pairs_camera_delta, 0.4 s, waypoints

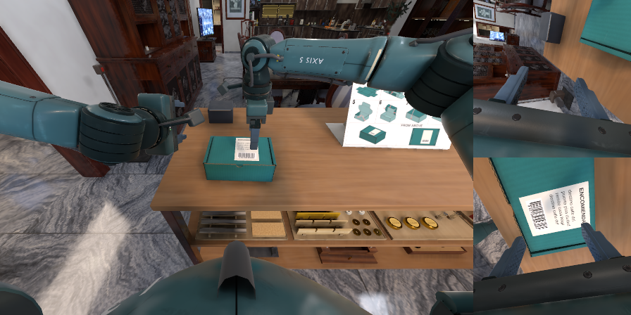R 50 -66 474, 1 73 68, 3 -68 73, 84. L -143 -92 400, 6 -30 95, -3 95 30, 69. Base. Head 0 42. Camera 1225, 0 -74 -67

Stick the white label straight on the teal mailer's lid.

R: position x=-17 y=+32 z=+48 rotation rx=+0.6 ry=+0.0 rz=+0.1 | L: position x=+0 y=+0 z=+0 rotation rx=+0.0 ry=+0.1 rz=+0.0 | base forward=+0 left=+0 turn_left=+0.0
